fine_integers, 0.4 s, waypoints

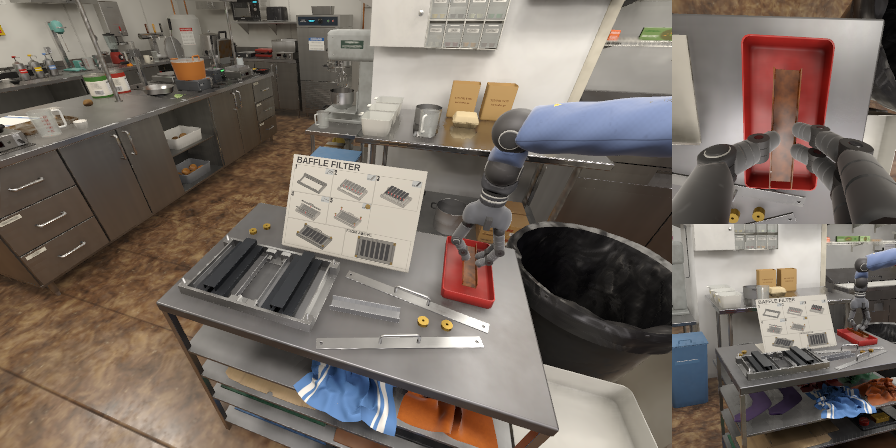R 696 -494 78, 0 1 -100, -49 -87 0, 13, tips 0 -16 177, 15 20 178, -15 20 178. Head -9 35. Camera 142 -21 634, 80 -12 -58, -15 -99 0
69642,-49359,7829,-30343,7955,78,1340,0,-1628,17668,1517,1959,17773,-1517,1966,17773,-1539,6174

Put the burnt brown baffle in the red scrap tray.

69645,-49418,4902,-30345,7957,82,0,0,-240,17080,1517,1043,17457,-1517,1000,17422,-1531,6174
